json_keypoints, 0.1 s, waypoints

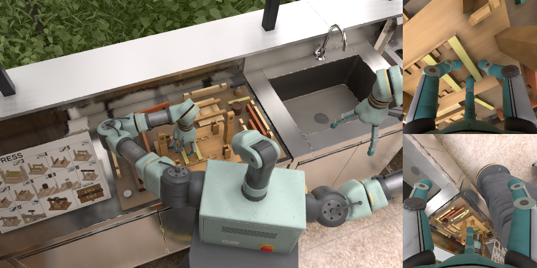R 331 -338 375, 0 0 -100, -77 64 0, 142, tips 0 -82 147, 71 41 147, -71 41 147. L 374 264 71, -7 8 -99, -46 88 10, 36, tips 0 27 147, 22 -13 147, -22 -13 146. Base. Camera -426 81 1352, 57 8 -82, 14 -99 0
{"right": {"points": [331.2, -338.3, 495.4, 393.2, -390.1, 375.2, 269.1, -285.8, 375.6], "thumb": [0.0, -81.8, 146.7], "index": [70.7, 40.8, 146.7], "middle": [-70.7, 40.8, 146.7]}, "left": {"points": [382.3, 255.0, 190.1, 360.6, 289.0, 73.6, 386.7, 239.7, 67.9], "thumb": [0.0, 26.7, 147.0], "index": [22.3, -13.0, 146.8], "middle": [-22.1, -12.8, 146.2]}, "base": [0.0, 0.0, 0.000]}

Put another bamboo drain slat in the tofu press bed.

{"right": {"points": [331.3, -338.7, 495.4, 393.0, -390.2, 375.0, 269.1, -285.7, 375.9]}, "left": {"points": [385.5, 265.7, 235.5, 368.0, 300.5, 118.7, 388.0, 249.2, 113.5], "thumb": [0.0, 26.9, 147.0], "index": [22.3, -12.9, 146.7], "middle": [-21.9, -13.0, 146.3]}, "base": [-0.2, 0.3, 0.000]}
